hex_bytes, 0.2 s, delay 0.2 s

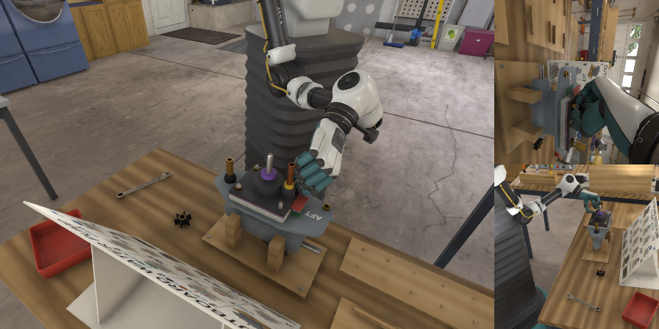R 96 364 411, -71 70 -4, 6 0 -100, 3, tips 17 32 106, 18 58 109, 7 43 74, -10 40 66, -21 39 59. Base. Camera 562, 1 61 79, 100 -1 0

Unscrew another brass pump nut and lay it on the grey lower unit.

7FB8187F252D7EB554FFF80781C7EC8087E87F18018017E98018007E880A8017F0800800800
